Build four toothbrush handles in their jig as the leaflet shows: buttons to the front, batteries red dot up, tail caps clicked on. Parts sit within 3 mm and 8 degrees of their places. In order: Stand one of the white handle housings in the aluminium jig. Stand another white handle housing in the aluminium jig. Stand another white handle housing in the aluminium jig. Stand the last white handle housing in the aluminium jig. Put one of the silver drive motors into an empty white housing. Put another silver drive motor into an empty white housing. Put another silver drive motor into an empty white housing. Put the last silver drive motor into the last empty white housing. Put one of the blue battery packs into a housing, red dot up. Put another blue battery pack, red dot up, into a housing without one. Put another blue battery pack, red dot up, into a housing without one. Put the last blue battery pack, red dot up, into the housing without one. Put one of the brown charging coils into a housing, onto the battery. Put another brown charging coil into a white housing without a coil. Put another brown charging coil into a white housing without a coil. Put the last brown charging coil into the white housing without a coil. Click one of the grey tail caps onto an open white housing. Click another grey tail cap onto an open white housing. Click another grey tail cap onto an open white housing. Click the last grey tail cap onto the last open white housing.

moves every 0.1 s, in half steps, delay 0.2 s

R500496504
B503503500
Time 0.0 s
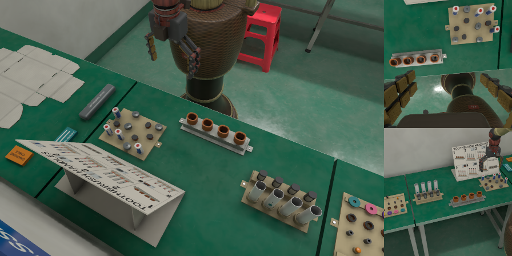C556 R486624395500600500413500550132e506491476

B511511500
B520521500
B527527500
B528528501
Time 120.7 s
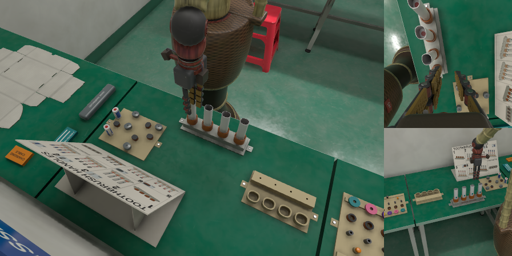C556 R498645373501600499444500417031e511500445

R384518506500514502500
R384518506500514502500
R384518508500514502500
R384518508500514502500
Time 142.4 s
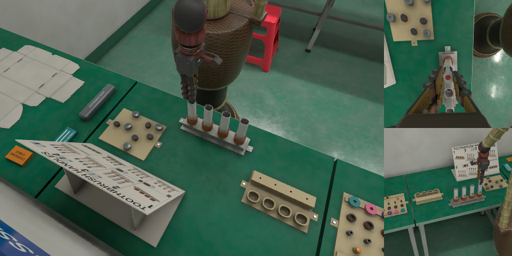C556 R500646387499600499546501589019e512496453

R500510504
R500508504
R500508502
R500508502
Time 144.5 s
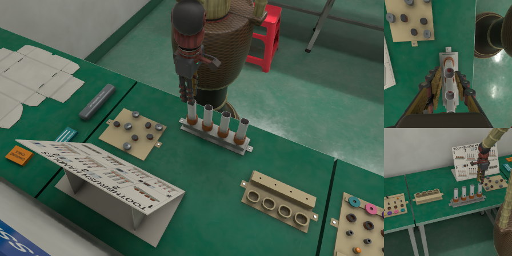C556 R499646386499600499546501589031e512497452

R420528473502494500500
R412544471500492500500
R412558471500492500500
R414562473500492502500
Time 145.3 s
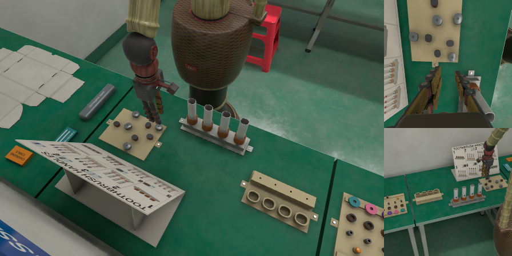C556 R468662375501600501538499593031e495509436

R466568492498496502500
R482558498
R494538502
R500524502
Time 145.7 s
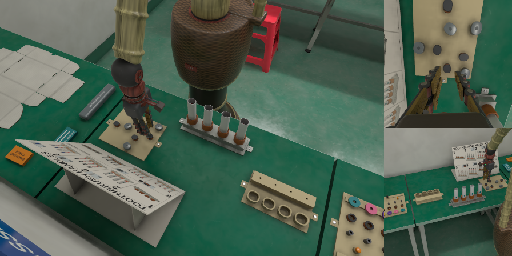C556 R458677371501600501534499594031e486522427

hold
hold
hold
R500498504
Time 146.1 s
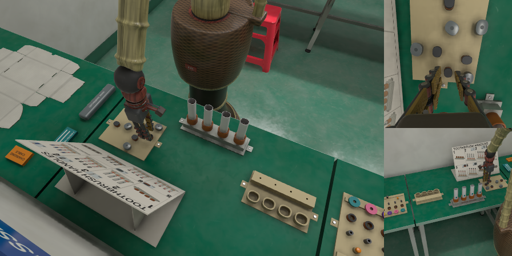C556 R458682371500600500534500594031e484526424

hold
hold
R500502502500498500500
R500508502500496500500
R500516502
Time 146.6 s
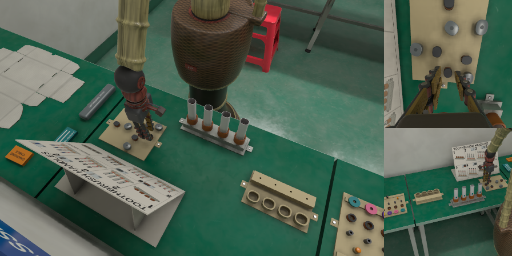C556 R458682371500600500534500594031e484526424

R500520502
R500516504
R500510504
hold
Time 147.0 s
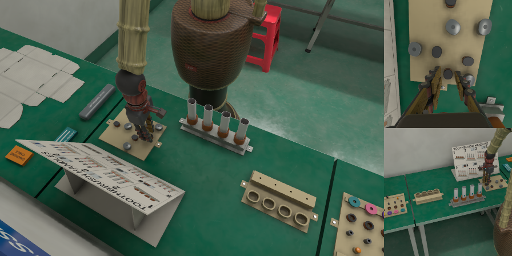C556 R458686371500600501532499595031e484529422

hold
hold
R500496502498500500478
hold
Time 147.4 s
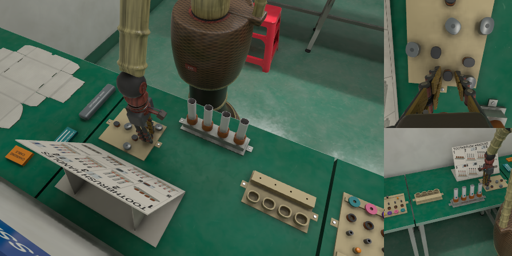C556 R458687372500600500532500595031e483529422

hold
hold
hold
hold
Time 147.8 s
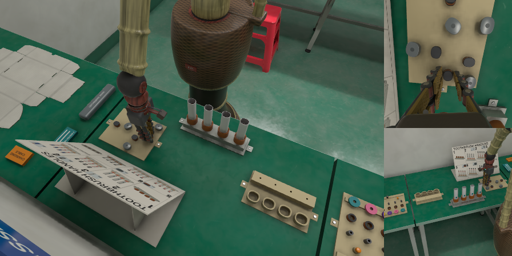C556 R458687371500600500532500595022e483529422

hold
hold
hold
hold
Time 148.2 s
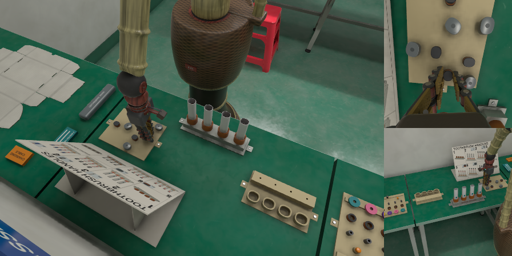C556 R458687371500600500532500595020e483529422

R500488502
R500474502
R508452500
R520434500
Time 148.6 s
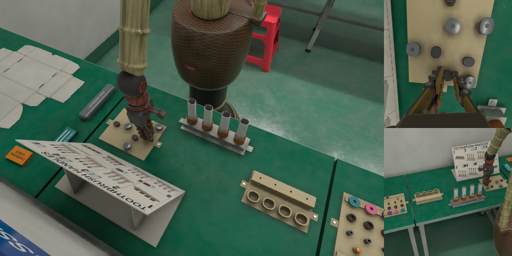C556 R458685371500600500532500595019e484528423

R542418499502502500500
R560414497502504500500
R578418495502504500500
R588426495500504498500
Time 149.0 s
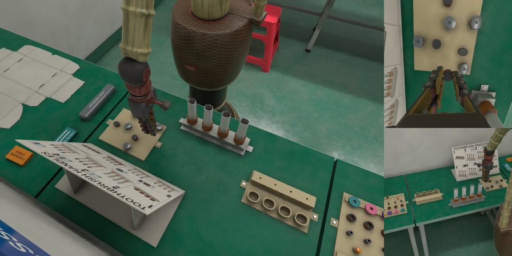C556 R464672371499600500533501594019e489520427

R596434495500506498500
R598438493502506498500
R602444493502506498500
R604448494
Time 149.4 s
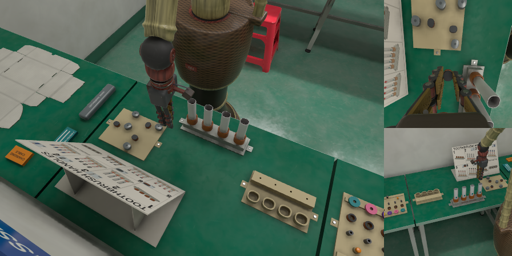C556 R483658370499600499537501593019e501509434

R606452494500504498500
R608454494500506498500
R608456494500506498500
R608458492500506498500
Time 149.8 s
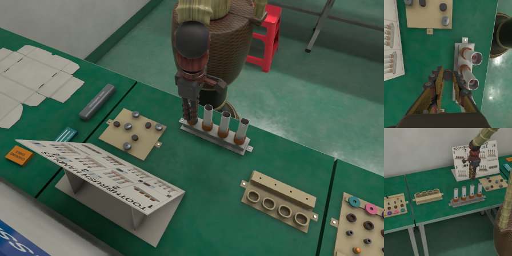C556 R504648368499600500540501592019e512503439

R610464494
R610472494500506498500
R602484493
R588498493
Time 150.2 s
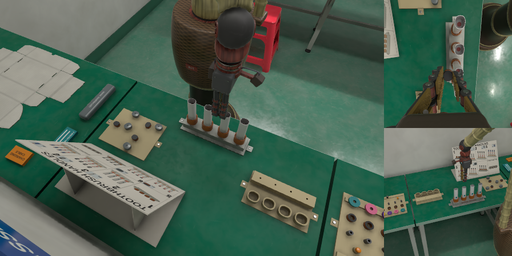C556 R527641366499600500543501590019e522500442

R564518497502502496500
R540532499
R518532502
R504524504
